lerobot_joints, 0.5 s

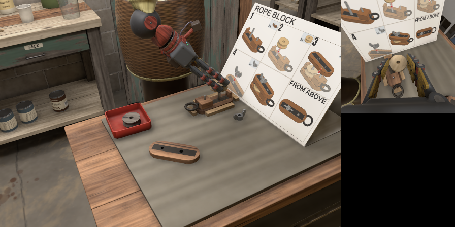R joints 11 25 48 87 62 51 24, 524 101 129, 0 71 -71, 100 1 1, 54. Torso joints 424. Camera 1369 -144 621, -81 9 -57, 16 99 -7
{"j1.pos": 11.0, "j2.pos": 24.7, "j3.pos": 48.5, "j4.pos": 87.3, "j5.pos": 62.5, "j6.pos": 51.5, "j7.pos": 23.6, "grip.pos": 41, "t1.pos": 424.4}

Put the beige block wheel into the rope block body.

{"j1.pos": 9.7, "j2.pos": 25.5, "j3.pos": 49.4, "j4.pos": 87.8, "j5.pos": 58.9, "j6.pos": 52.5, "j7.pos": 20.1, "grip.pos": 34, "t1.pos": 424.4}
